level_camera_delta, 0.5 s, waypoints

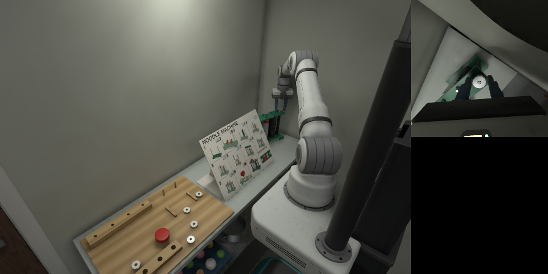R 422 614 1286, 0 100 1, 99 0 -12, 37. Base. Camera 810, -2 53 85, 100 4 0

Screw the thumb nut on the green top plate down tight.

R500500500500510500463
